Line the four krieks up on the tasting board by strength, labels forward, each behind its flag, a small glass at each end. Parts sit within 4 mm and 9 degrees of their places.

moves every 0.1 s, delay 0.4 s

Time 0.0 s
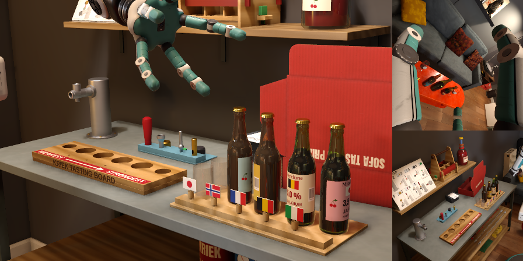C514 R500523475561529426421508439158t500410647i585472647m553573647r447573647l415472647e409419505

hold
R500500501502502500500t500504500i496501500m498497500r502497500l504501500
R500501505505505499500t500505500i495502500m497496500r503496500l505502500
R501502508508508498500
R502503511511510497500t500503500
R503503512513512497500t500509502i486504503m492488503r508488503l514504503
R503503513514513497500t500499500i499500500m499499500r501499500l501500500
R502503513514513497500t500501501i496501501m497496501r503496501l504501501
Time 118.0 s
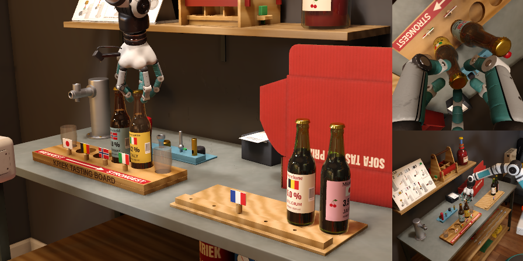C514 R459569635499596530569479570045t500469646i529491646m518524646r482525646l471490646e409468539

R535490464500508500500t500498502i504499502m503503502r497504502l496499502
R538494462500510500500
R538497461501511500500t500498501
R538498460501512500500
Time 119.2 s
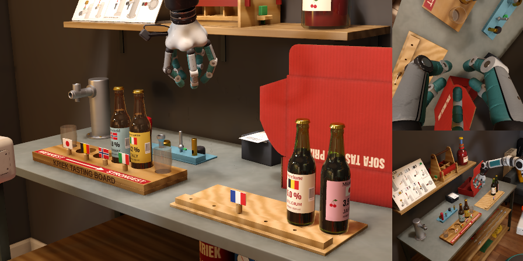C514 R497555598509595531588478542042t500471647i527491647m517523647r483523647l473491647e414462522

R538500461501512499500
R538499461501512499500
R538499461500512499500
R537500461500512499500
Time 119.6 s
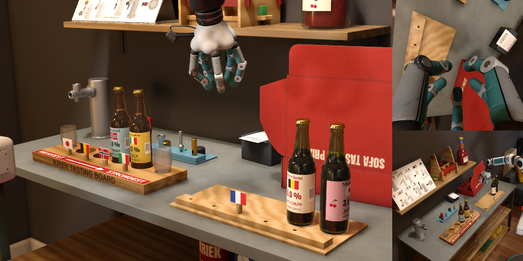C514 R514555582515594530594477525042t500471647i527491647m517523647r483523647l473491647e419463518

R538501461501512499500
R538501461501511499500
R536504462500509499500
R533508466500507499500
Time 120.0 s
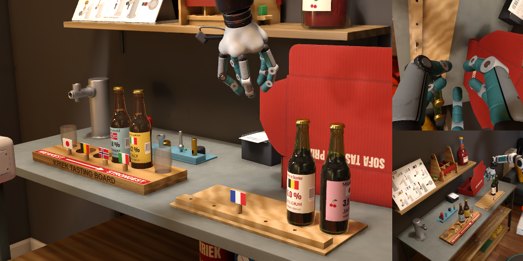C514 R531555566521594528597476507042t500471647i527491647m517523647r483523647l473491647e426466514

R524512475500504499500
R514513485
R505507493
hold
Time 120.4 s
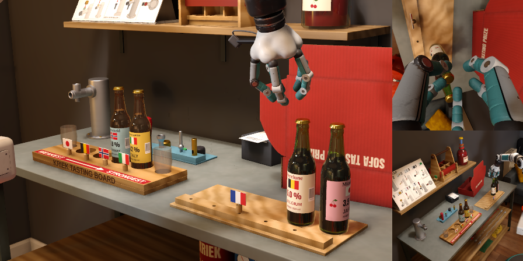C514 R548557550525593525597476493042t500471647i527491647m517523647r483523647l473491647e435471510

hold
hold
hold
hold
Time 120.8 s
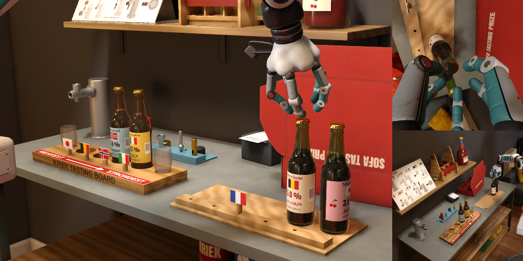C514 R554561544526593525596475491042t500471647i527491647m517523647r483523647l473491647e441476509

R497499501
hold
R497499501
hold
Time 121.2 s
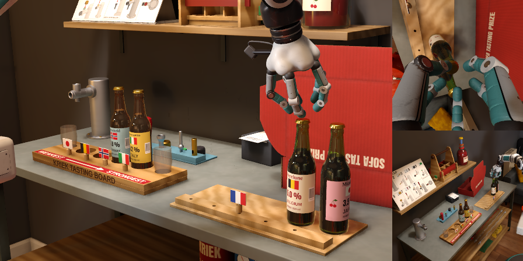C514 R554561545526593524596475491042t500471647i527491647m517523647r483523647l473491647e441476509

hold
hold
R499506499
R499513499
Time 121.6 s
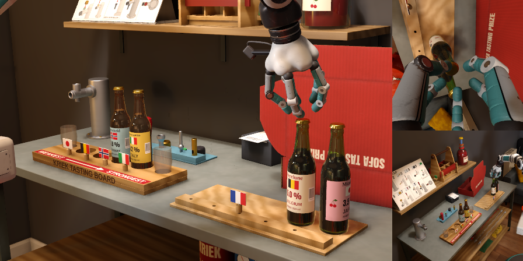C514 R553561545526593524596475491042t500471647i527491647m517523647r483523647l473491647e440476509

R499520499
R499522499t500502500i498501500m499499500r501498500l502501500
R498520499t500505500i495502500m497496500r503496500l505502500
R498515500
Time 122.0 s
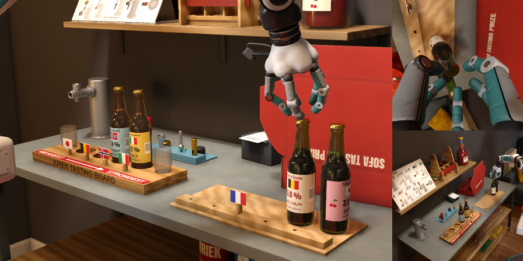C514 R553563545526593524596475491042t500471647i527491647m517523647r483523647l473491647e441476509

R499507500t500505500i495502500m497496500r504496500l505501500
Rt500505500i495502500m497496500r504496500l505501500
Rt500505500i495501500m497496500r503496500l505501500
Rt500505500i494501500m497496500r503495500l505502500
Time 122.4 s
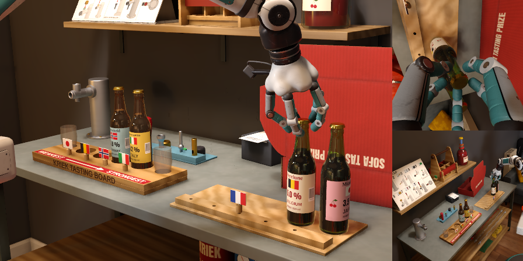C514 R553572545526593524596475491037t500474647i525492647m515522647r484521647l475492647e443478509

R498499500t500500499i499500500m497495500r503495500l501500500
Rt500502499i497501498m499498499r501498499l503501498
Rt500507497i490503495m495492495r505493495l510503495
Rt500512495i483505491m491487491r509488491l517506491
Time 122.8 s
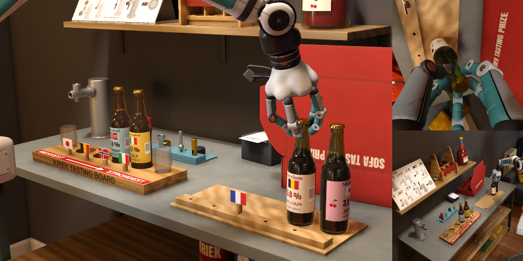C514 R553574545526593524596475491026t500479647i520494647m513518647r488517647l479493647e443479509

R499497499t500514493i480506489m488484489r511484489l520506489
R498486499
R498474500
R494467503i482506489m490485489
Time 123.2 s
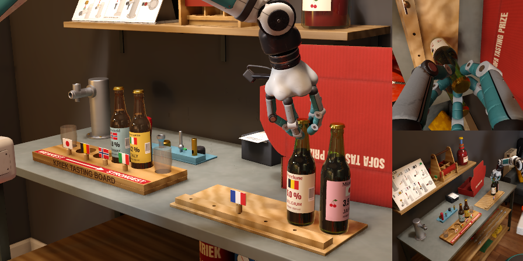C514 R553574545526593524596475491024t500480647i519494647m512517647r489516647l481494647e443479509

R488467505m491485490l518507489
R481472509
R474477513
R465483518
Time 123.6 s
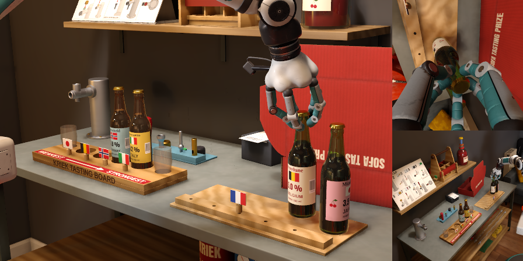C514 R553568545526593524596475491022t500481647i518494647m511516646r489515647l481493647e442478509

R459484522500499501500
R455485524
R454486525499499501500
R453487525
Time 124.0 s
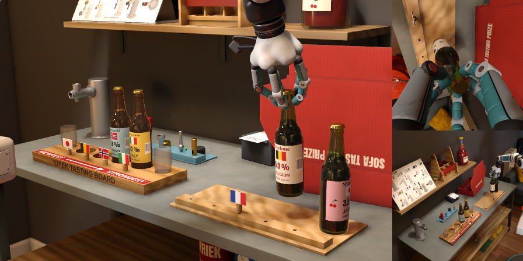C514 R544558550527593524596475491022t500481647i518494647m511516646r489515647l481494647e434471509

R453488526500499500500
R452488527
R453489528500499501500
R453491528
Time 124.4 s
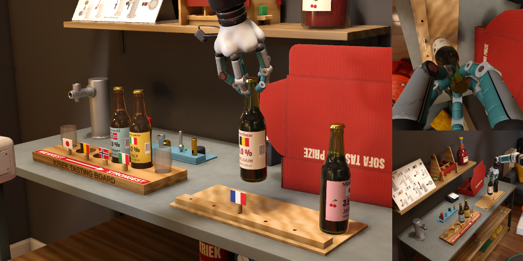C514 R525553560525594524597476492022t500481647i518494647m511516646r489515647l481494647e421462510

R454492528500498501500
R454492529
R455493530500499501500
R455494531
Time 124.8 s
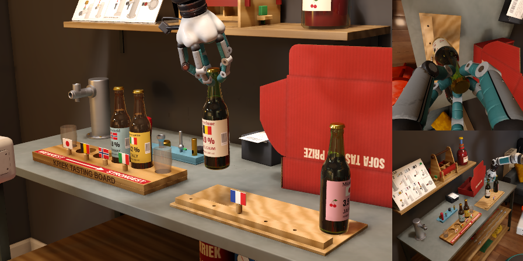C514 R505549572525594524597476493022t500481647i518494647m511516646r489515647l481494647e407456510

R456494532500499501500
R456494532
R457495532500499501500
R457496533500499501500
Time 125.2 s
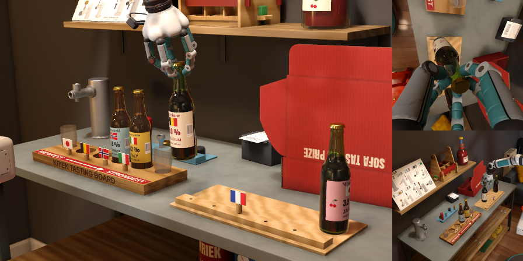C514 R486547584524594524597476495022t500481647i518494647m511516646r489515647l481494647e397453509

R458496534
R459496534500499500500
R459497534500498501500
R459498535i483505490m492485490r512486489
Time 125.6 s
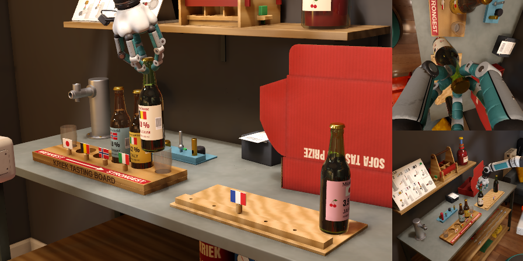C514 R467546598523594523597477496022t500481647i518494647m511516646r489515647l481494647e392452509

R460498535
R460498536
R462498537500499500500
R465499539
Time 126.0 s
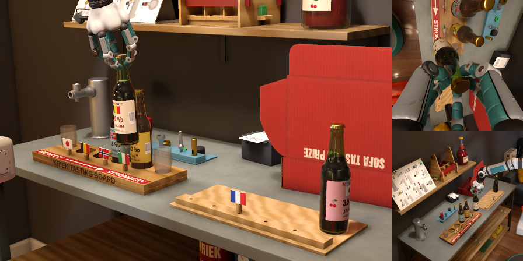C514 R449546613522595523597478498022t500481647i518494647m511516646r489515647l481494647e390453513

R470499541500499501500
R478499544
R486500545501499501500
R495501542
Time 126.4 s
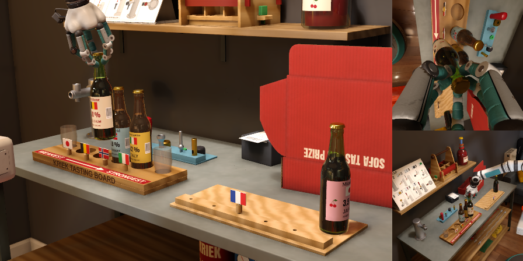C514 R432546630522595523597477499022t500481647i518494647m511516646r489515646l481494647e389455521

R502502538501498500500
R506506530
R507511522500499500500t500514492i482506490m492485491r510485490l518506490
R506522512
